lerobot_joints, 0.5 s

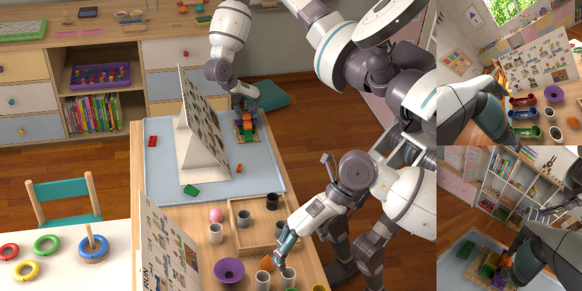R joints 23 121 -26 131 -52 70 40, 311 -457 96, -1 0 -100, -91 42 1, 15, tips 22 31 153, 23 77 155, 9 55 79. L joints 106 70 -59 126 65 -84 53, 661 299 273, 0 0 -100, -100 0 0, 119, tips 22 14 152, 30 -130 154, 6 -130 154. Torso joints 365. Camera 1243 889 1255, -39 -67 -63, -85 52 -2
{"right_j1.pos": 23.2, "right_j2.pos": 121.1, "right_j3.pos": -26.1, "right_j4.pos": 131.0, "right_j5.pos": -52.2, "right_j6.pos": 69.5, "right_j7.pos": 39.8, "right_grip.pos": 12, "right_thumb_x.pos": 22.0, "right_thumb_y.pos": 31.3, "right_thumb_z.pos": 153.0, "right_index_x.pos": 23.4, "right_index_y.pos": 77.2, "right_index_z.pos": 155.0, "right_middle_x.pos": 9.0, "right_middle_y.pos": 55.3, "right_middle_z.pos": 78.5, "left_j1.pos": 105.5, "left_j2.pos": 69.8, "left_j3.pos": -58.7, "left_j4.pos": 126.4, "left_j5.pos": 64.7, "left_j6.pos": -83.7, "left_j7.pos": 52.9, "left_grip.pos": 100, "left_thumb_x.pos": 21.5, "left_thumb_y.pos": 13.5, "left_thumb_z.pos": 151.9, "left_index_x.pos": 29.9, "left_index_y.pos": -129.7, "left_index_z.pos": 153.6, "left_middle_x.pos": 5.8, "left_middle_y.pos": -130.2, "left_middle_z.pos": 154.5, "t1.pos": 364.8}

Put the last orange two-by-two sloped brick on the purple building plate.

{"right_j1.pos": 24.8, "right_j2.pos": 119.9, "right_j3.pos": -28.3, "right_j4.pos": 130.2, "right_j5.pos": -51.8, "right_j6.pos": 69.0, "right_j7.pos": 36.8, "right_grip.pos": 0, "right_thumb_x.pos": 23.8, "right_thumb_y.pos": 49.4, "right_thumb_z.pos": 148.9, "right_index_x.pos": 25.9, "right_index_y.pos": 59.5, "right_index_z.pos": 149.8, "right_middle_x.pos": 9.0, "right_middle_y.pos": 55.4, "right_middle_z.pos": 78.5, "left_j1.pos": 105.6, "left_j2.pos": 69.7, "left_j3.pos": -58.7, "left_j4.pos": 126.3, "left_j5.pos": 64.7, "left_j6.pos": -83.8, "left_j7.pos": 52.9, "left_grip.pos": 100, "left_thumb_x.pos": 21.5, "left_thumb_y.pos": 13.5, "left_thumb_z.pos": 151.9, "left_index_x.pos": 29.9, "left_index_y.pos": -129.7, "left_index_z.pos": 153.6, "left_middle_x.pos": 5.8, "left_middle_y.pos": -130.2, "left_middle_z.pos": 154.5, "t1.pos": 364.7}
